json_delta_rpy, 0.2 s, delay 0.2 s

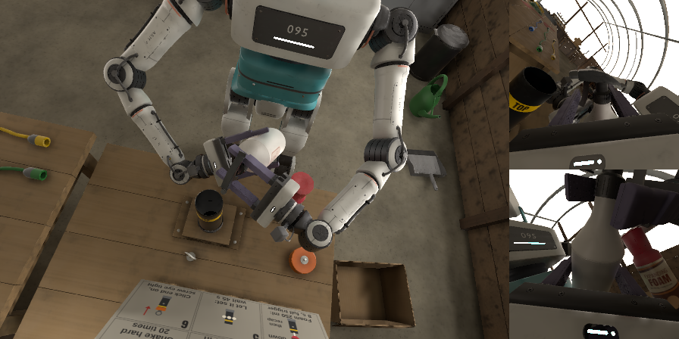R 350 4 220, -31 86 40, 66 50 -56, 85. L 440 -90 267, -50 -87 0, -43 25 86, 68. Base. Camera 712 -51 845, -42 4 -91, -18 97 13

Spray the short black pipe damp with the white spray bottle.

{"right": {"grip": 0.62}, "left": {"grip": 0.30}}
